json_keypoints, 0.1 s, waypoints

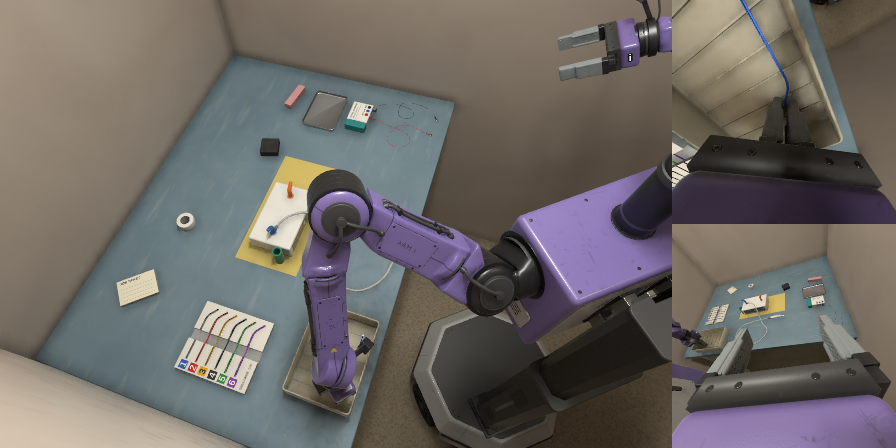R 418 -121 1236, 48 76 -43, 82 -57 -11, 94. L 53 535 819, -1 3 -100, -99 -17 0, 10. Base. Camera -131 550 1894, 47 -13 -87, -35 -94 -5
{"right": {"points": [361.4, -213.2, 1287.7, 371.9, -89.1, 1241.6, 465.0, -153.8, 1229.5]}, "left": {"points": [54.2, 531.9, 938.9, 38.7, 532.7, 819.0, 68.0, 537.7, 818.9]}, "base": [0.0, 0.0, 0.000]}

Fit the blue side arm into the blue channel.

{"right": {"points": [361.4, -213.6, 1286.9, 371.9, -89.4, 1240.8, 465.0, -154.2, 1228.7]}, "left": {"points": [58.9, 530.2, 948.9, 43.3, 530.9, 829.0, 72.7, 535.9, 828.9]}}
